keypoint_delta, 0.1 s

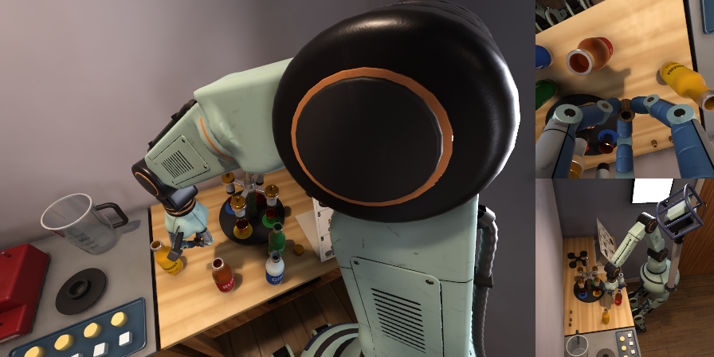R -180 517 263, -1 100 -1, -88 0 48, 13, tips 0 -13 146, 13 8 146, -12 7 146. Base. Camera 712, 0 73 68, 100 0 0

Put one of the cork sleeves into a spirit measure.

R531471547489500505515500500t500512494i485492491m515492491 B500500500
